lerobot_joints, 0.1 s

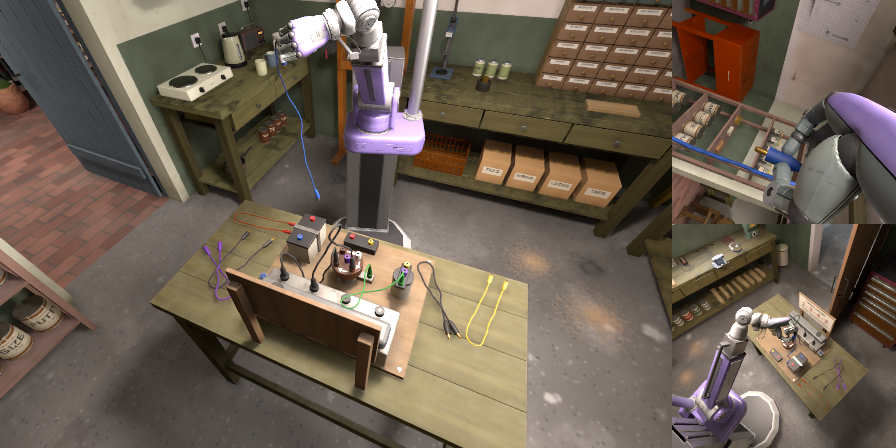R joints 7 135 51 -57 -82 -35, 483 -253 1490, -25 -88 -40, 95 -30 5, 0, tips 18 36 104, 19 59 104, 7 34 77, -8 30 69, -17 30 61. Torso joints 706. Base. Camera 1313 -7 1762, -69 -10 -72, -11 99 -2
{"j1.pos": 7.5, "j2.pos": 134.6, "j3.pos": 51.3, "j4.pos": -56.6, "j5.pos": -82.0, "j6.pos": -34.7, "grip.pos": 0, "thumb_x.pos": 18.3, "thumb_y.pos": 35.8, "thumb_z.pos": 103.9, "index_x.pos": 19.1, "index_y.pos": 59.2, "index_z.pos": 104.5, "middle_x.pos": 6.8, "middle_y.pos": 33.5, "middle_z.pos": 76.6, "ring_x.pos": -8.1, "ring_y.pos": 29.5, "ring_z.pos": 68.8, "little_x.pos": -17.2, "little_y.pos": 30.4, "little_z.pos": 61.2, "t1.pos": 705.6, "forward.pos": 0.0, "left.pos": 0.0, "turn_left.pos": 0.0}

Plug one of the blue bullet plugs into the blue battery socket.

{"j1.pos": 7.4, "j2.pos": 134.6, "j3.pos": 51.3, "j4.pos": -56.6, "j5.pos": -82.0, "j6.pos": -34.7, "grip.pos": 0, "thumb_x.pos": 17.4, "thumb_y.pos": 37.7, "thumb_z.pos": 102.5, "index_x.pos": 19.8, "index_y.pos": 54.5, "index_z.pos": 101.8, "middle_x.pos": 6.8, "middle_y.pos": 33.2, "middle_z.pos": 76.3, "ring_x.pos": -8.2, "ring_y.pos": 29.6, "ring_z.pos": 67.2, "little_x.pos": -16.1, "little_y.pos": 30.7, "little_z.pos": 61.6, "t1.pos": 705.6, "forward.pos": -17.5, "left.pos": -48.2, "turn_left.pos": 0.0}
